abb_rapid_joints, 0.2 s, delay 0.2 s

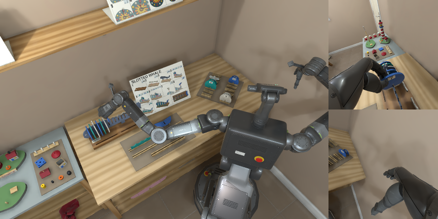R joints 123 40 -59 110 89 -115 68, 406 -156 398, 0 0 -100, 100 0 0, 96, tips 15 -12 123, 21 106 124, 4 106 125, -13 107 122, -28 104 102. L joints 111 128 -63 68 35 -87 75, -89 887 235, 22 34 -92, 80 -60 -3, 1, tips 16 -37 124, 24 -53 125, 7 -53 125, -10 -43 56, -22 -42 51. Torso joints 201. Base. Camera -738 172 1360, 56 26 -79, 37 -93 -4
T_ROB_R: MoveAbsJ [123.3,39.7,-58.9,110.1,89.2,-115.2,67.8], vmax, fine, tool0;
T_ROB_R: g_MoveTo 96.0;
T_ROB_R: Set_thumb [15.0,-12.0,123.1];
T_ROB_R: Set_index [21.1,105.6,124.2];
T_ROB_R: Set_middle [4.0,106.3,125.3];
T_ROB_R: Set_ring [-12.5,106.7,121.6];
T_ROB_R: Set_little [-28.1,104.4,102.2];
T_ROB_L: MoveAbsJ [110.5,128.0,-63.2,68.1,34.9,-87.1,74.8], vmax, fine, tool0;
T_ROB_L: g_MoveTo 1.2;
T_ROB_L: Set_thumb [15.7,-37.2,123.7];
T_ROB_L: Set_index [23.7,-53.5,125.1];
T_ROB_L: Set_middle [6.8,-53.2,124.9];
T_ROB_L: Set_ring [-10.3,-42.8,55.6];
T_ROB_L: Set_little [-22.0,-41.9,51.2];
Set_torso [201.1];
Set_base [0.0,0.0,0.0];

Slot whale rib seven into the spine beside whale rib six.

T_ROB_R: Set_thumb [14.9,-12.0,123.1];
T_ROB_L: MoveAbsJ [114.3,129.8,-68.5,69.4,34.7,-84.7,75.8], vmax, fine, tool0;
T_ROB_L: g_MoveTo 0.0;
T_ROB_L: Set_thumb [17.3,-50.2,119.0];
T_ROB_L: Set_index [22.0,-46.6,122.3];
T_ROB_L: Set_middle [5.5,-46.6,121.3];
T_ROB_L: Set_ring [-10.6,-42.3,56.0];
T_ROB_L: Set_little [-21.5,-41.9,51.3];
Set_base [0.0,-0.1,0.0];
